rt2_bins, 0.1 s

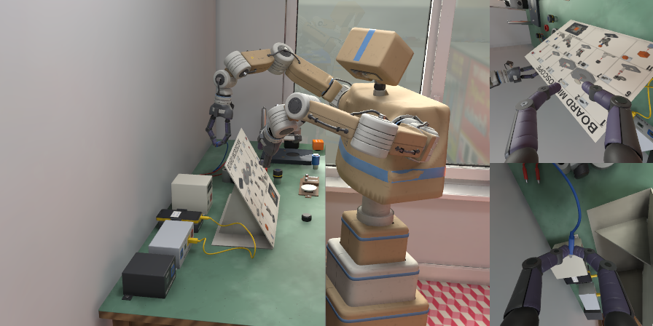R 521 -272 211, 12 1 -99, -77 63 -9, 1, tips 0 -9 145, 0 8 145. L 442 93 281, 5 -77 -64, 4 64 -77, 33, tips 0 25 146, 0 -24 146. Base. Camera 803 1596 785, -19 -93 -33, -98 20 1

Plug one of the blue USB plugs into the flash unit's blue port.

0 128 129 128 128 128 128 255 128 128 128 128 128 128 128 129 128 128 128 128 188 128 128 128 128 128 128 132 139 126
